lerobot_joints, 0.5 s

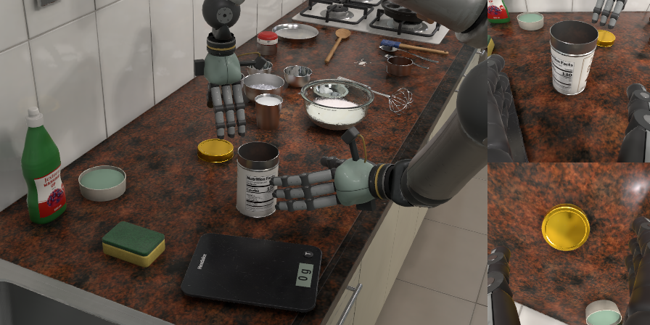R joints 116 16 117 79 61 30 84, 485 -617 1007, 0 1 -100, 0 100 1, 126, tips 0 -76 145, 23 74 147, 0 74 147, -23 74 147. L joints 106 -15 -132 110 13 -57 -149, 425 -297 1026, 52 -79 -32, -84 -54 -1, 126, tips 0 76 145, 23 -74 147, 0 -74 147, -23 -74 147. Torso joints 770. Camera 878 650 1657, -29 -82 -50, -95 32 2
{"right_j1.pos": 115.6, "right_j2.pos": 15.9, "right_j3.pos": 117.3, "right_j4.pos": 78.5, "right_j5.pos": 60.5, "right_j6.pos": 30.4, "right_j7.pos": 83.6, "right_grip.pos": 100, "right_thumb_x.pos": 0.0, "right_thumb_y.pos": -76.0, "right_thumb_z.pos": 144.8, "right_index_x.pos": 23.0, "right_index_y.pos": 73.6, "right_index_z.pos": 147.0, "right_middle_x.pos": 0.0, "right_middle_y.pos": 73.8, "right_middle_z.pos": 146.8, "right_ring_x.pos": -23.0, "right_ring_y.pos": 73.6, "right_ring_z.pos": 147.0, "left_j1.pos": 106.2, "left_j2.pos": -14.8, "left_j3.pos": -132.5, "left_j4.pos": 110.5, "left_j5.pos": 12.7, "left_j6.pos": -56.9, "left_j7.pos": -149.3, "left_grip.pos": 100, "left_thumb_x.pos": 0.0, "left_thumb_y.pos": 75.7, "left_thumb_z.pos": 144.9, "left_index_x.pos": 23.0, "left_index_y.pos": -74.1, "left_index_z.pos": 146.5, "left_middle_x.pos": 0.0, "left_middle_y.pos": -74.1, "left_middle_z.pos": 146.5, "left_ring_x.pos": -23.0, "left_ring_y.pos": -74.1, "left_ring_z.pos": 146.5, "t1.pos": 770.5}

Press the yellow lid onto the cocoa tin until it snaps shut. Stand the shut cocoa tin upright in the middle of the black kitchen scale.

{"right_j1.pos": 111.4, "right_j2.pos": 17.9, "right_j3.pos": 120.5, "right_j4.pos": 75.0, "right_j5.pos": 58.4, "right_j6.pos": 28.5, "right_j7.pos": 84.5, "right_grip.pos": 93, "right_thumb_x.pos": 0.0, "right_thumb_y.pos": -66.5, "right_thumb_z.pos": 145.0, "right_index_x.pos": 23.0, "right_index_y.pos": 65.4, "right_index_z.pos": 147.1, "right_middle_x.pos": 0.0, "right_middle_y.pos": 65.3, "right_middle_z.pos": 146.9, "right_ring_x.pos": -23.0, "right_ring_y.pos": 65.4, "right_ring_z.pos": 147.0, "left_j1.pos": 98.7, "left_j2.pos": -16.5, "left_j3.pos": -131.0, "left_j4.pos": 99.5, "left_j5.pos": 11.1, "left_j6.pos": -51.5, "left_j7.pos": -152.9, "left_grip.pos": 94, "left_thumb_x.pos": 0.0, "left_thumb_y.pos": 67.3, "left_thumb_z.pos": 145.0, "left_index_x.pos": 23.0, "left_index_y.pos": -65.5, "left_index_z.pos": 146.6, "left_middle_x.pos": 0.0, "left_middle_y.pos": -65.5, "left_middle_z.pos": 146.6, "left_ring_x.pos": -23.0, "left_ring_y.pos": -65.5, "left_ring_z.pos": 146.6, "t1.pos": 764.9}
